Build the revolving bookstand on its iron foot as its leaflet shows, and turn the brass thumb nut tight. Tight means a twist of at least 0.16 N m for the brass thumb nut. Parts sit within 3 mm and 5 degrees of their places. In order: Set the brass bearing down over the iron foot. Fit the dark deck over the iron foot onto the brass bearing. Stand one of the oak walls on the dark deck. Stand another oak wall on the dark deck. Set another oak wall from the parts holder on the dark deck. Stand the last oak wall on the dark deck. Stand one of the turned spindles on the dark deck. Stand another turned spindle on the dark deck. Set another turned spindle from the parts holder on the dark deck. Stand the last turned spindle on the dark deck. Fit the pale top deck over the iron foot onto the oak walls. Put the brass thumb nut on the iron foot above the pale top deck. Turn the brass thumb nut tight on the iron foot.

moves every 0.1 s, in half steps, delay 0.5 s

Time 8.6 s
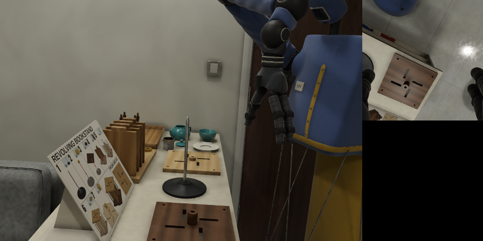C514 R558562483500600500535500406152t500408677i515590678m485590678e540453590

R502498501
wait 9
B500502496
B502508485
B504517471
B506524457
B508530445
B509536436
B510539430
B511540427
B511540428
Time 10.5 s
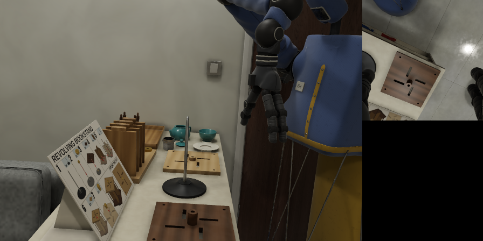C514 R553562485500600499531499405152t500408677i515590678m485590678e540453592

B510538431
B509534438
B507528448
B505522461
B503514475
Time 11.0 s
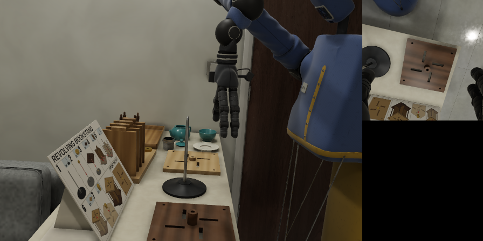C514 R525562496500600500507500400152t500408677i515590678m485590678e538453604

hold
hold
hold
hold
hold
